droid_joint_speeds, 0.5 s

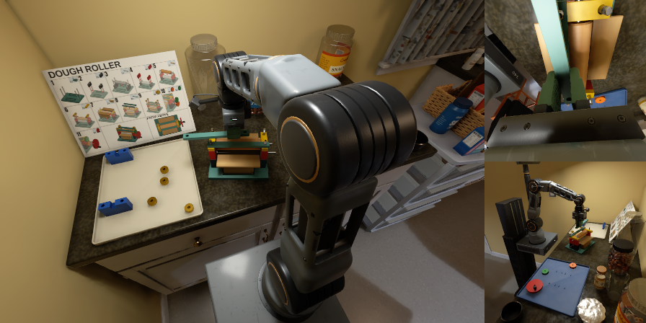R joints -3 5 106 0 69 -75, 452 22 177, 0 1 -100, 98 -22 0, 17. Torso joints 520. Base. Camera 12 142 602, 59 -20 -78, -32 -95 0

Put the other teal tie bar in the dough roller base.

[0.32, 0.18, -0.19, 0.00, 0.01, -0.13, 1.00, 0.000, 0.000, 0.000, 0.000]
